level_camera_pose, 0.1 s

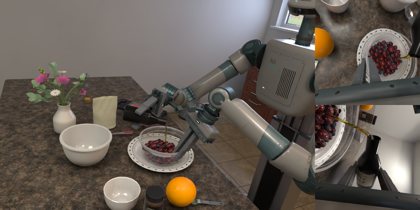R -24 434 833, -47 10 -88, 12 -98 -18, 58. L 131 519 764, -40 91 8, -48 -28 84, 10. Camera 588, 5 41 91, 99 -11 0
R494608458453510412512402482058 L533630441460591508452472584010

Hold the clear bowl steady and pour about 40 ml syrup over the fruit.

R494608458453510412512402482048 L533630441460591507452472584008
